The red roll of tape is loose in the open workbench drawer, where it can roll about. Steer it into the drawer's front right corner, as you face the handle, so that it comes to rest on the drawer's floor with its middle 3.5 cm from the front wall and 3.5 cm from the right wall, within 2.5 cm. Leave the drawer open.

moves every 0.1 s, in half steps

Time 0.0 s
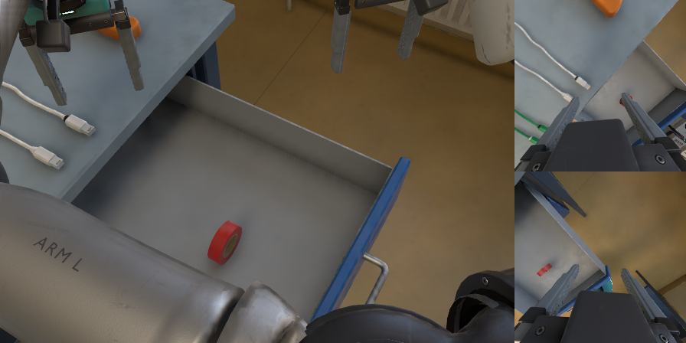C557 R529629379500600500597500525080e593572356 L447621362501600500597499524080e443570295

L500500500500500500472
R506498499 L510502493500504500500
R513496499 L528502481500512500500
R526494498 L550506467500522500500
R538490498 L568510455500530500500
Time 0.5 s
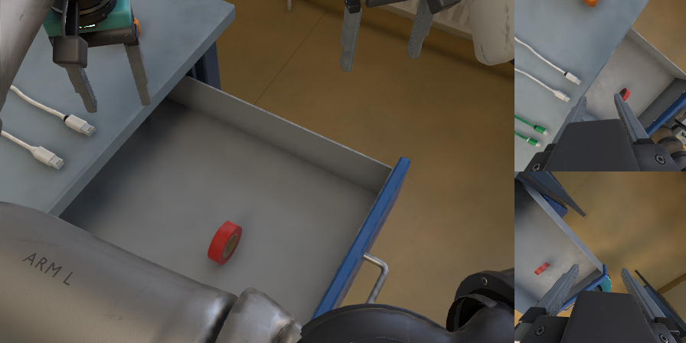C557 R533628379500600500597500525080e596571356 L455622357500600500599500512052e442571292

R548488497 L577522447500534500500
R556486498 L581536444500536500500
R554488499 L576556448498538499500
R550488499 L568574455498540499500
R540490496 L554588462498540499500
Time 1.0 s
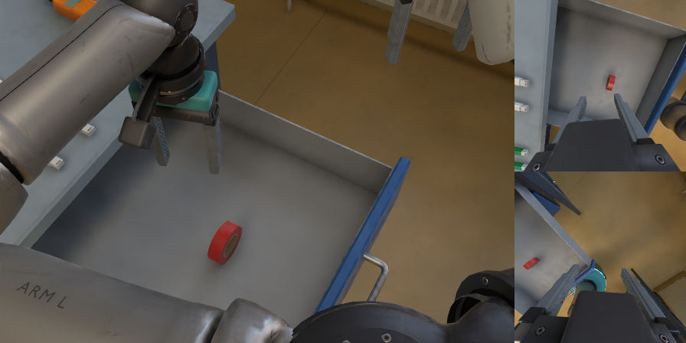C557 R546625379500600500597500525080e609570354 L473634344500600500598500480052e439576285

R528494498 L541598470498540499500
R516498499 L528594481500536500500e504528501
L519584487500532500500
L513562492500524500500
R500500500 L506546495500516500500
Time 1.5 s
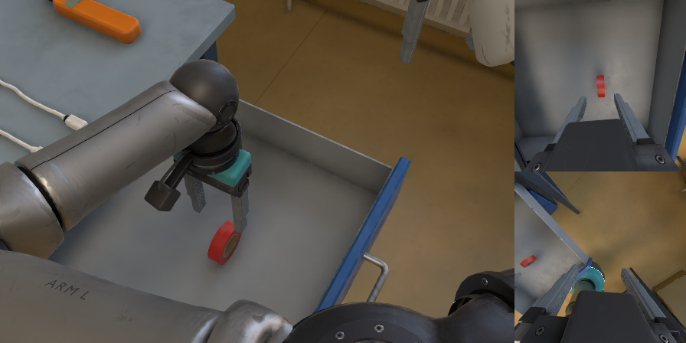C557 R550624378500600500597500525080e613570353 L481658339500600500587500450052e441584286

L501526498501508498500
hold
hold
L500502500
L502522501
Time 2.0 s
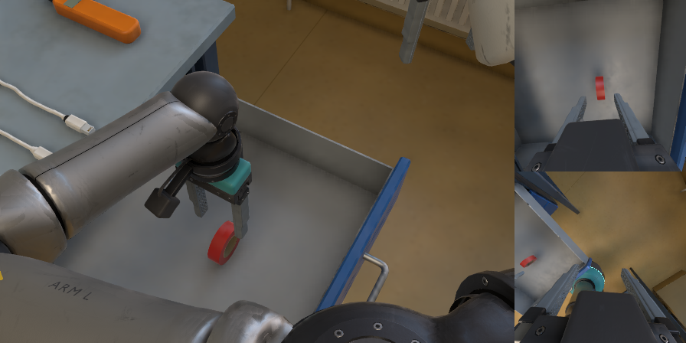C557 R550624378500600500597500525080e613570353 L481661339500600500585500448052e441586286

L502546501
L502560501
L500564500500500500484
L500554500
L500536500502500501500
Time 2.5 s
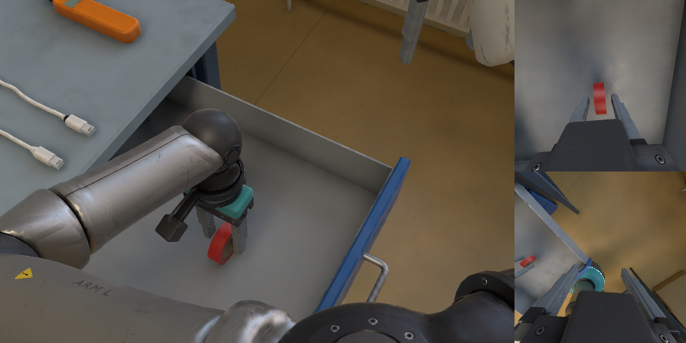C557 R550624378500600500597500525080e613570353 L481676339500600499585499448036e444592288

L500518500
hold
hold
L500500500500500500476
hold
hold
